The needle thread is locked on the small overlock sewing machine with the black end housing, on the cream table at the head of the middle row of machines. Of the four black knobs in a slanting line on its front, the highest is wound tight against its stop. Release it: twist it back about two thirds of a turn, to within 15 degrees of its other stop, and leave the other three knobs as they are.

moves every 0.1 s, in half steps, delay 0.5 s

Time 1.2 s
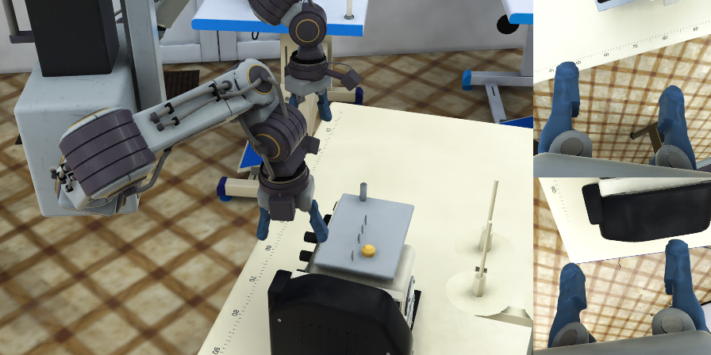C536 R502677455509599507598492482072e451614419 L510677532500599489426493433072e468606580

hold
B498502500
B493509500
B486518500
B478528500
B471536500
B465544500
B461549500
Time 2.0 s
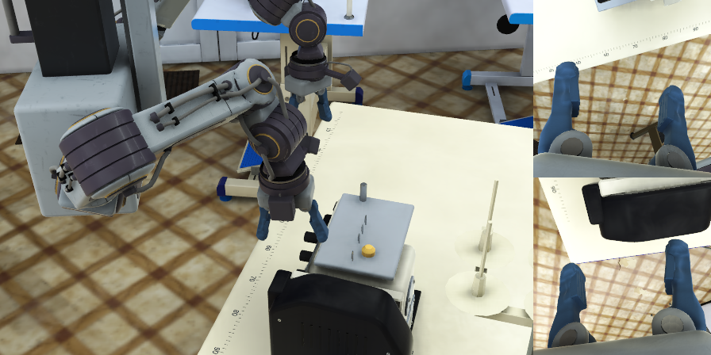C536 R501676456509599506598492482072e450614421 L510677532500599489426493433072e467606581

B458553500
B457554501
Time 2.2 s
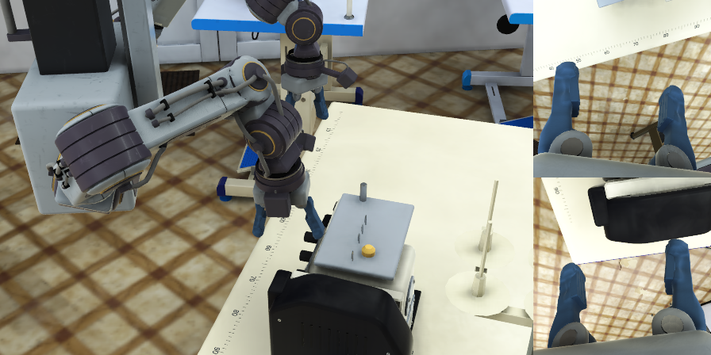C536 R498676460509599507598492482072e445614426 L506677537500599489426493433072e463606586

B457555501
B458554500
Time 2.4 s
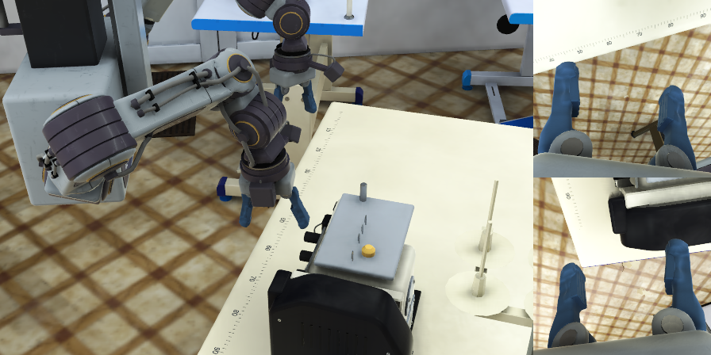C536 R491676467509599507598492482072e438614434 L500677544500599489426493433072e456606594

B460551500
B463546500
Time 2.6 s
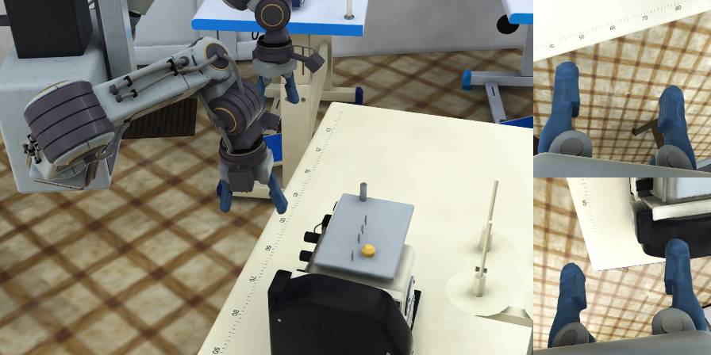C536 R483677478509599507598492482072e429614444 L491677554500599490426493433072e447606604

B468539500
B475532500
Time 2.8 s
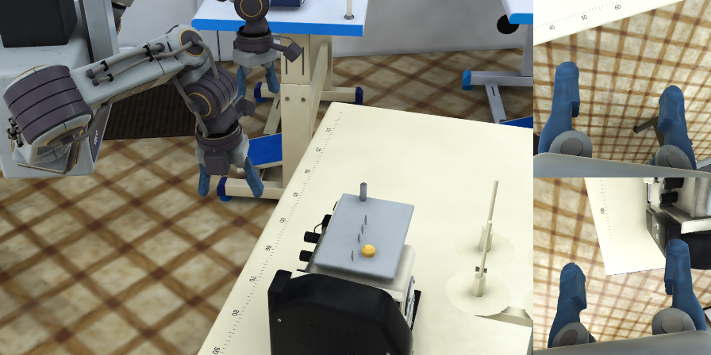C536 R473677489509599507598492482072e420614455 L482677565500599490426493433072e437606615

B482524500
B489514500
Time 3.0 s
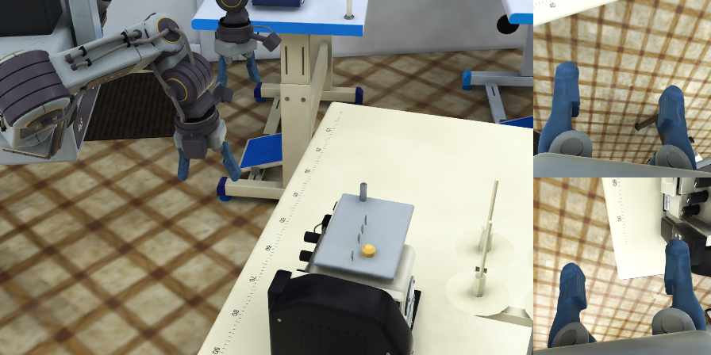C536 R464677499509599507598492482072e411614466 L473677576500599490426493433072e429606626

hold
hold
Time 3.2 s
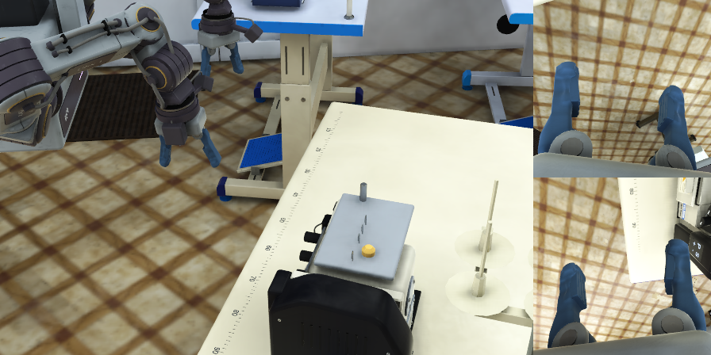C536 R456677508509599507598492482072e404614474 L465677585500599489426493433072e421606634

hold
hold
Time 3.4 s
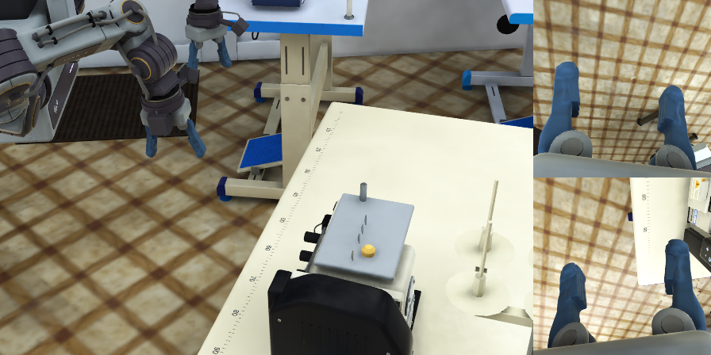C536 R451677514509599507598492482072e400614479 L460678591500599489426493433072e417606639

hold
hold
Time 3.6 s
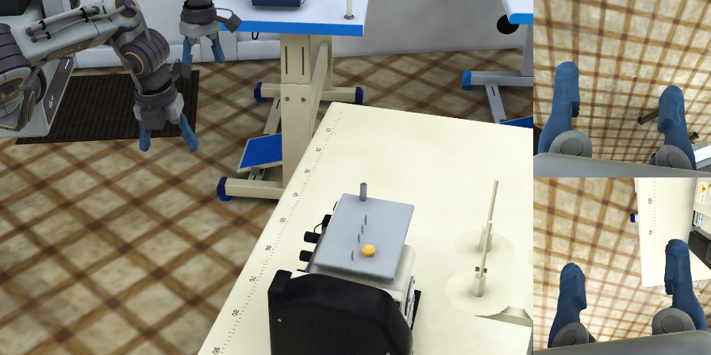C536 R449677517509599507598492482072e398614481 L458677594500599490426493433072e416606641

R514510497499516492500
R527522492499536481500
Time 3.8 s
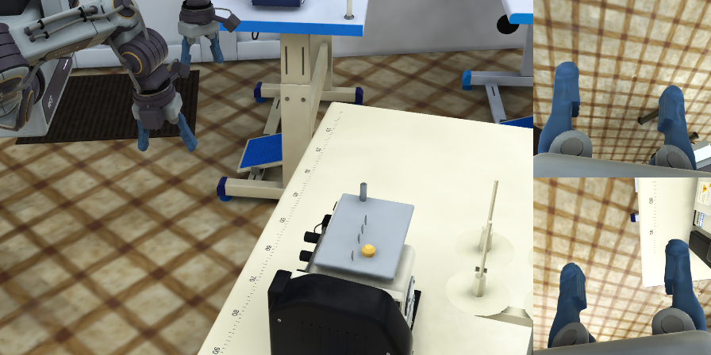C536 R450676516509599506598492482072e399614480 L458677593500599489426493433072e416606640

R545538488501558468500
R558550483503574456500
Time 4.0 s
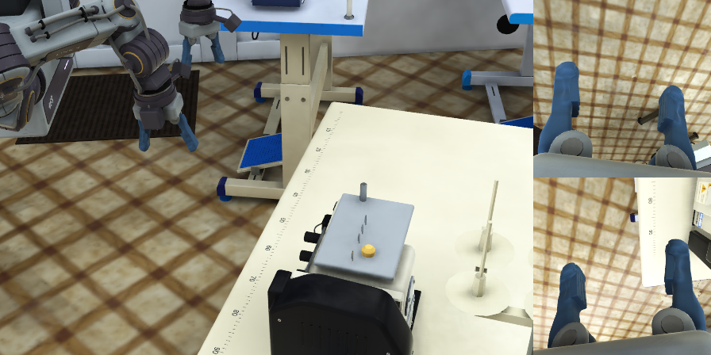C536 R450677516509599507598492482072e399614480 L458677593500599489426493433072e416606640

R572560480508582446500
R579564477513586438500
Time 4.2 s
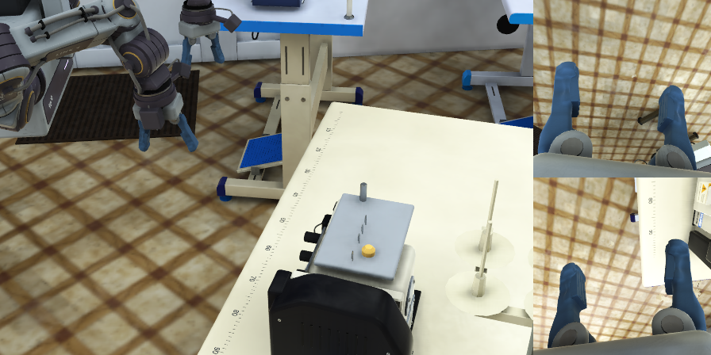C536 R450677516510599506598491481072e399614480 L458677593500599489426493433072e416606640

R585568477521584430500
R587568477526580425500
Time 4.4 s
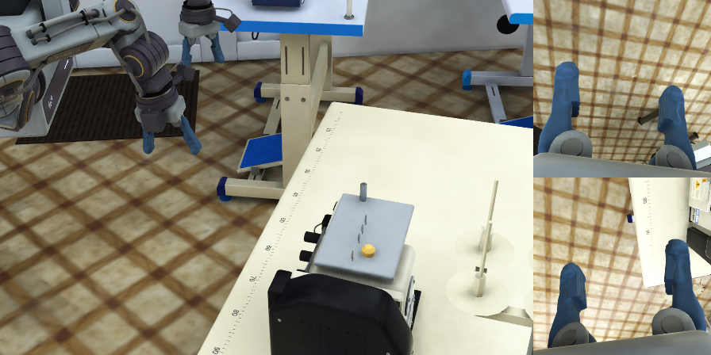C536 R453679515517598504594485468072e399616479 L458677593500599489426493433072e416606640

R591570475530572419500
R591568475530564414500
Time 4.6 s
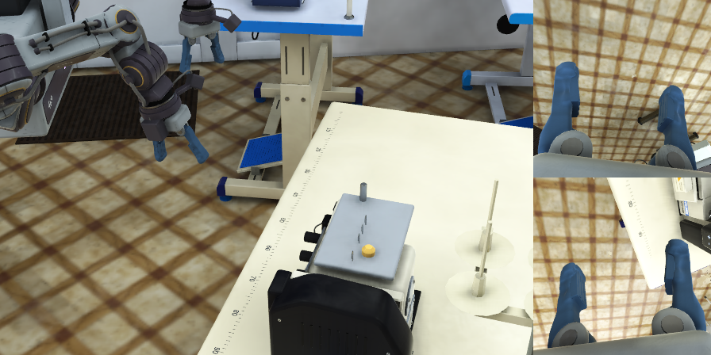C536 R458684514530595500582474449072e400618478 L458677593500599489426493433072e416606640

R583560478529552417500
R572552480525540423500
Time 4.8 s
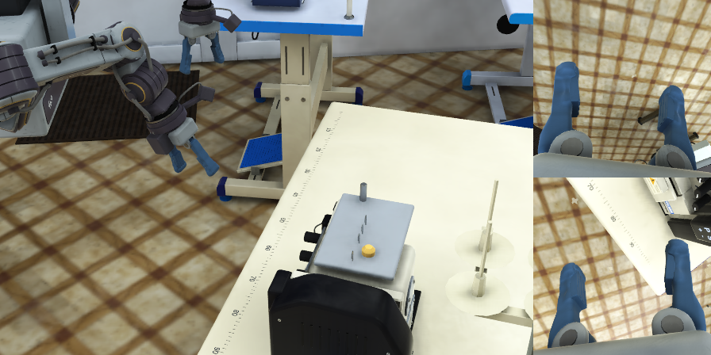C536 R465689512546589495562464431072e403621477 L458677593500599490426493433072e416606640

R561546482521532430500e548558510
R555542476515526435500e578516561
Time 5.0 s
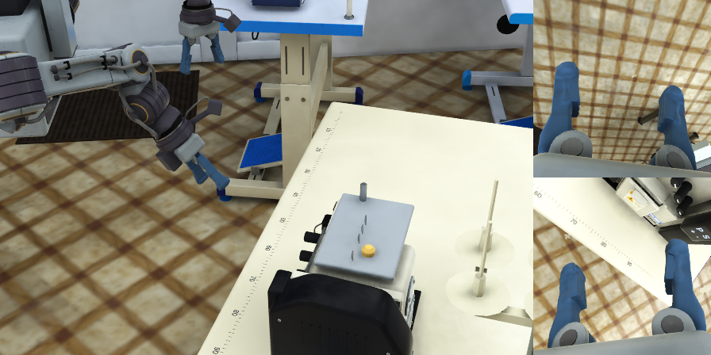C536 R472695510562578490539459418072e407625476 L458677593500599490426493433072e416606640

R552534473510520435500e612496619
R550524473506516434500e626506658
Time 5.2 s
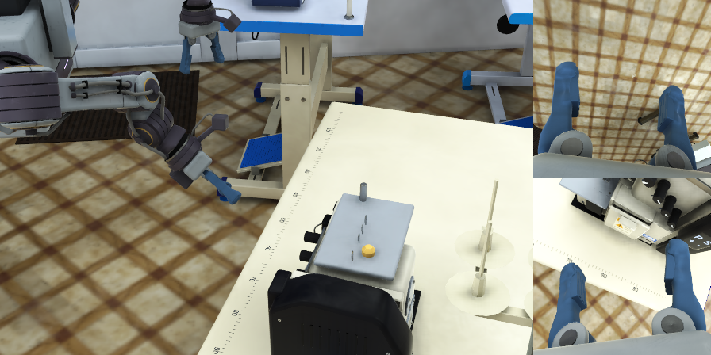C536 R480700509576564485516460410072e412630477 L458677593500599490426493433072e416606640

R547516478502510435500
R545510488497506439500
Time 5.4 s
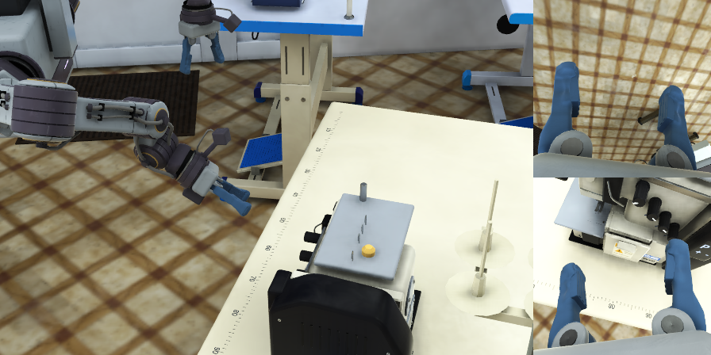C536 R485704508585549481500464407072e416636477 L458677593500599490426493433072e416606640

R532508499496502455500
hold
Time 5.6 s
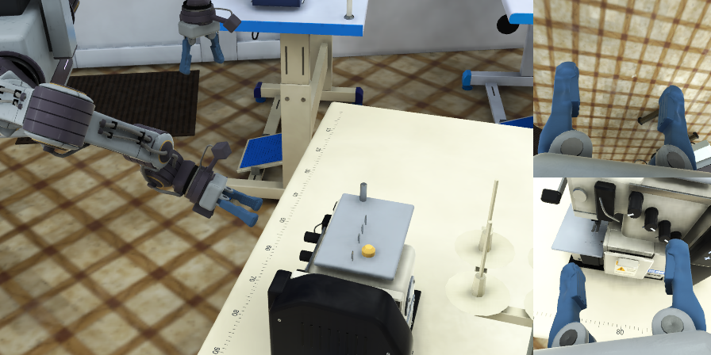C536 R489708506591535476488468406072e423636483 L458677593500599490426493433072e416606640

hold
hold
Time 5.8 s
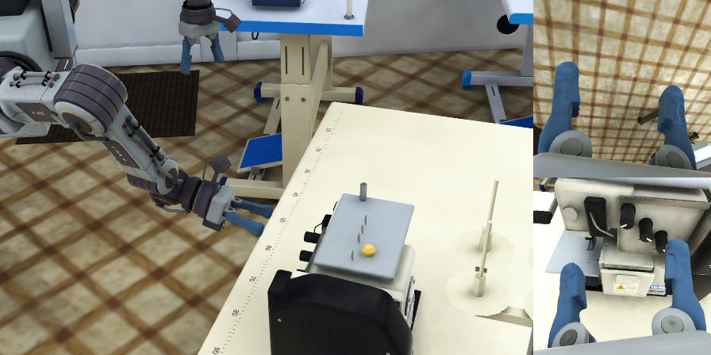C536 R493709503594519473479472406072e433637496 L458677593500599490426493433072e416606640

hold
R512502493500502500460
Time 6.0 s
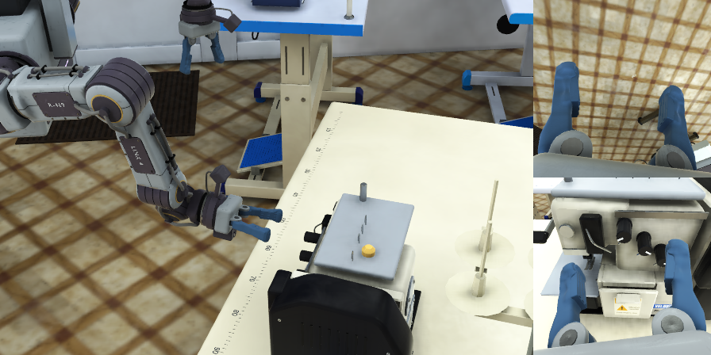C536 R496710503596505472474475407072e438643504 L458677593500599490426493433072e416606640

R524504489500502500460
R534506483500502500460
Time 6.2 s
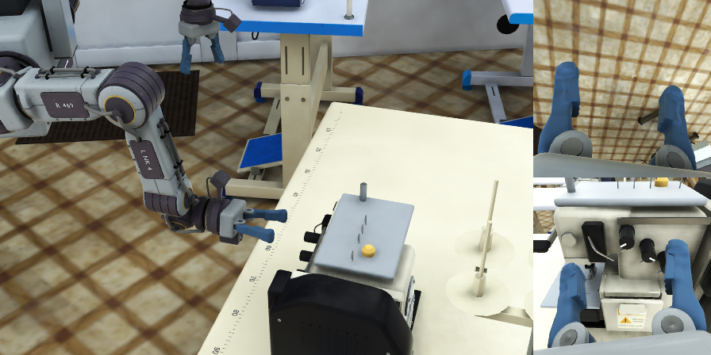C536 R497710503596500472473475407072e440645506 L458677593500599490426493433072e416606640

R538508482500504500462
R539508484
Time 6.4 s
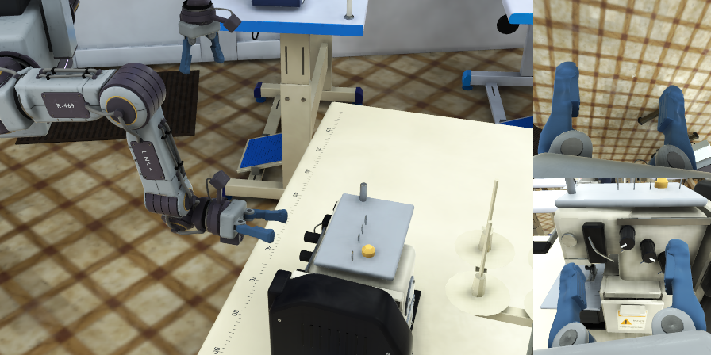C536 R497710503596500472473475407072e440645507 L458677593500599489426493433072e416606640

R539508484
R535506485
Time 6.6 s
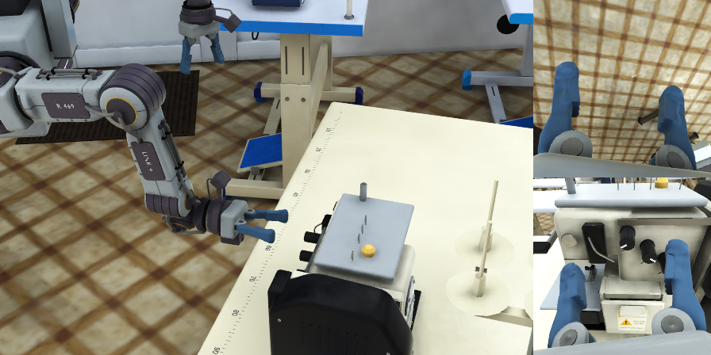C536 R498711502596500471472475407067e439646505 L458677593500599489426493433072e416606640

R532502488
R524502491
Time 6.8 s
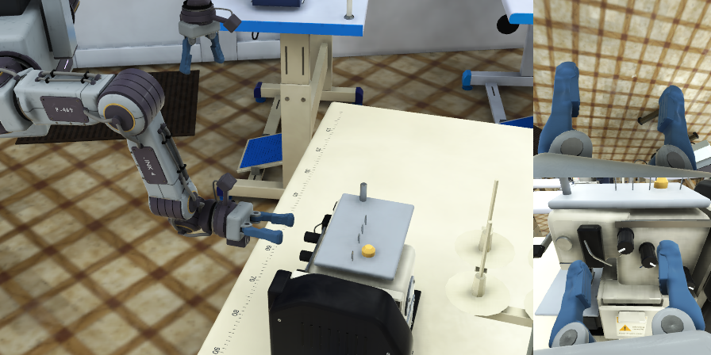C536 R501711501596500471471475407051e439647503 L458677593500599489426493433072e416606640

R521500492
R515500494
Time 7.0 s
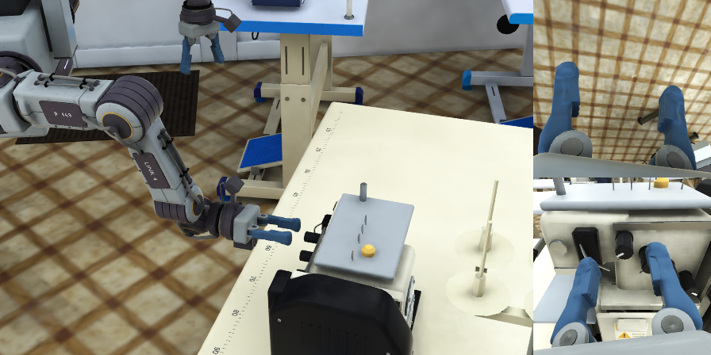C536 R504712500595500469470475408033e438649501 L458677593500599489426493433072e416606641

R511500496
hold
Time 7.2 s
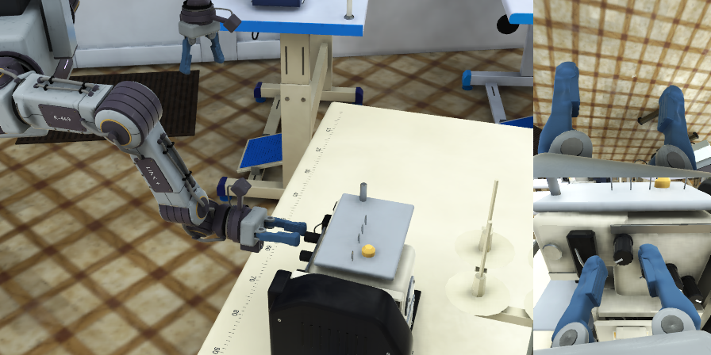C536 R507712499595500469470476408029e438650500 L458677593500599489426493433072e416606640

hold
hold
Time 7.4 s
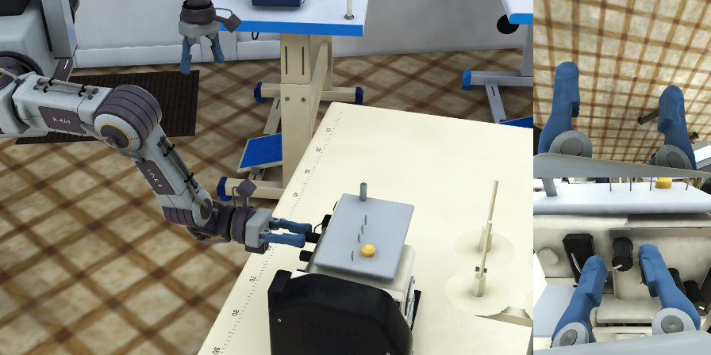C536 R509712498595500469470475408029e438651500 L458677593500599489426493433072e416606640

hold
R500500500500502500471
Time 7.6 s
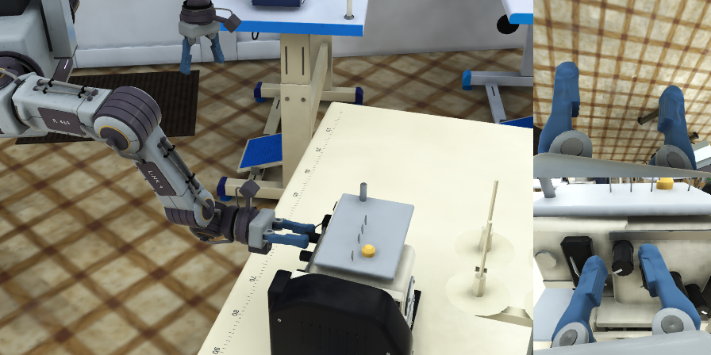C536 R510712498595500469470475408029e438652499 L458677593500599489426493433072e416606640

hold
hold
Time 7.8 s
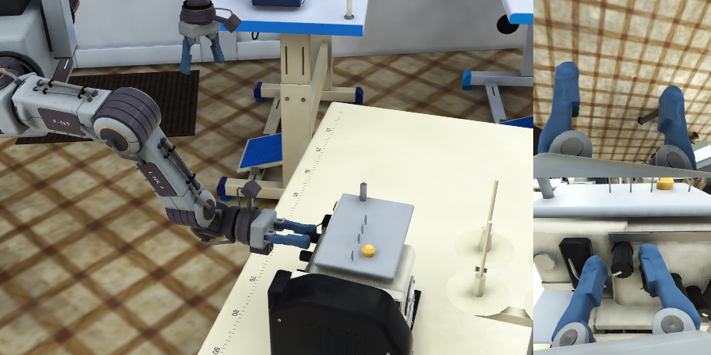C536 R510712497595500469470475408029e438652499 L458677593500599489426493433072e416606640

hold
hold
hold
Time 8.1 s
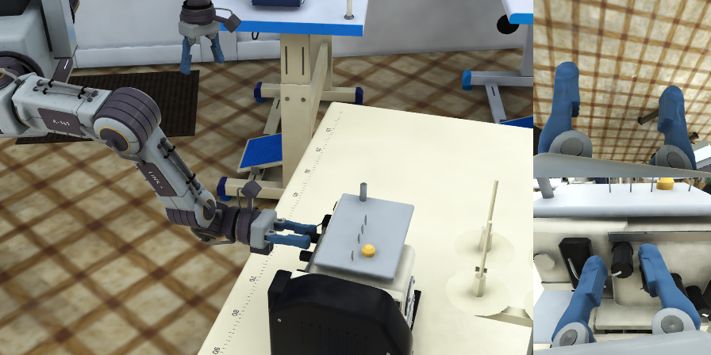C536 R510712497595500469470475408029e438652499 L458677593500599489426493433072e416606640

hold
hold
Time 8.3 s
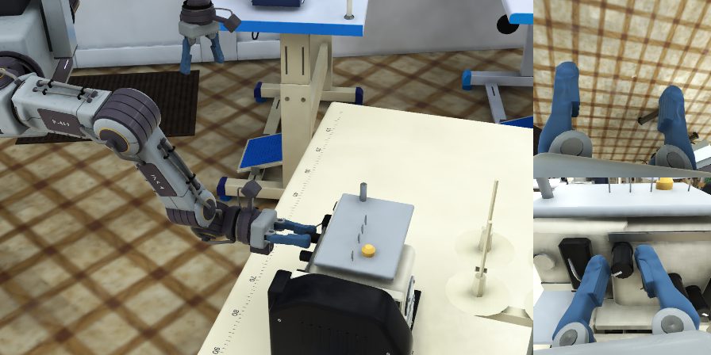C536 R510712497595500469470476408019e438652499 L458677593500599489426493433072e416606640

R500500500477500508500
R500500500435500522500
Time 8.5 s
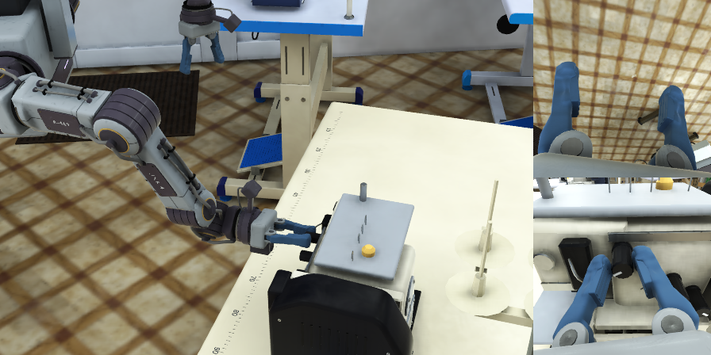C536 R510712497595500469470476408018e438652499 L458677593500599489426493433072e416606640

R500500500395500534500
R500500500369500544500
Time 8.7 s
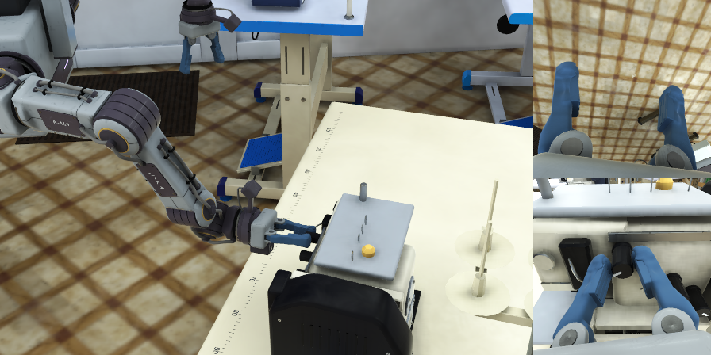C536 R510712497595500469470476408018e438652499 L458677593500599489426493433072e416606640

R500500500362500547500
R500500500357500546500e513488540
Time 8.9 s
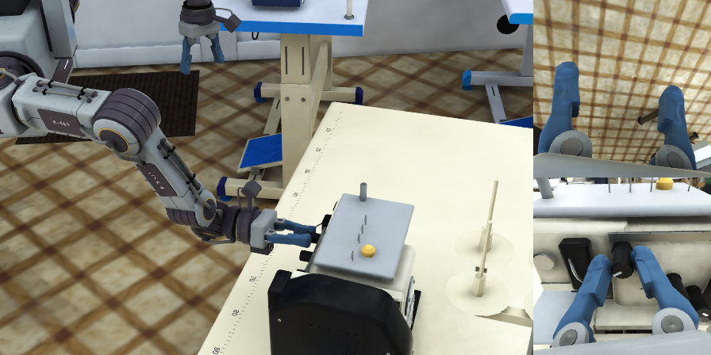C536 R510712497595500469470474408018e438652499 L458677593500599489426493433072e416606640

R500500500371498543500
R499500498395498534500
